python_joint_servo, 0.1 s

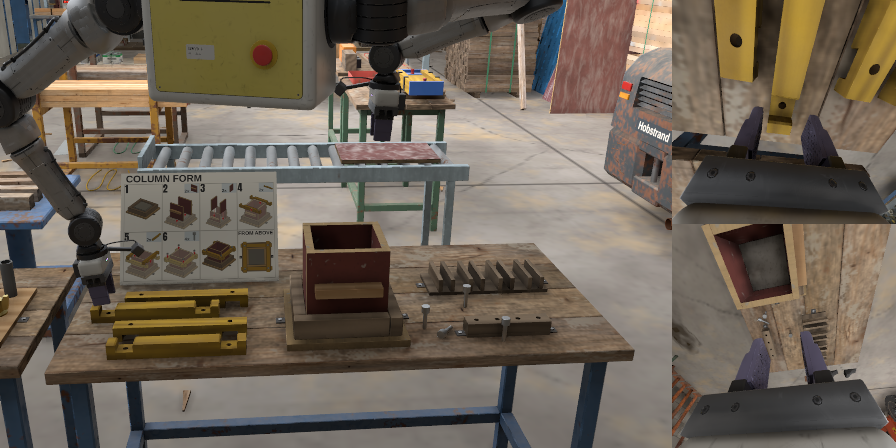R joints 99 49 -125 134 75 -63 -21, 350 -200 450, -1 5 -100, 95 30 0, 40. L joints 7 62 -85 88 27 -21 -9, 135 415 69, 3 -13 -99, -95 -30 1, 49. Torso joints 642. Camera -1210 -423 826, 91 19 -36, 21 -98 2
right.servo_j([1.734, 0.848, -2.188, 2.338, 1.312, -1.097, -0.371])
right.gripper.move(0.040)
left.servo_j([0.115, 1.090, -1.483, 1.544, 0.474, -0.363, -0.157])
left.gripper.move(0.049)
torso.move(0.642)

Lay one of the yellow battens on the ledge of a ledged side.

right.servo_j([1.735, 0.849, -2.189, 2.338, 1.313, -1.097, -0.372])
left.servo_j([0.121, 1.097, -1.493, 1.533, 0.489, -0.345, -0.169])
